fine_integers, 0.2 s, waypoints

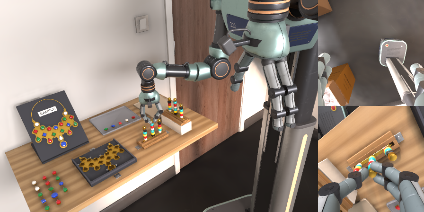R 416 -224 111, -1 0 -100, 98 -18 -1, 4, tips 0 -12 145, 12 7 146, -12 11 147. L 349 385 495, 0 0 -100, 0 -100 0, 126, tips 0 75 145, 12 -74 147, -12 -74 147. Base. Camera 630 745 739, -22 -84 -49, -95 29 -8
41620,-22373,11111,-24044,-20129,126,365,0,-1176,14539,1152,720,14649,-1151,1077,14685,34887,38465,49542,31409,1,-30,12610,0,7514,14545,1152,-7407,14654,-1151,-7407,14654,0,0,0

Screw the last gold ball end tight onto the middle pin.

41725,-22274,11143,-28305,-13462,121,0,0,-710,14305,1151,485,14553,-1151,409,14417,34895,38470,49530,31416,-1,-17,12610,0,7514,14545,1151,-7407,14654,-1152,-7407,14654,6,-3,-3
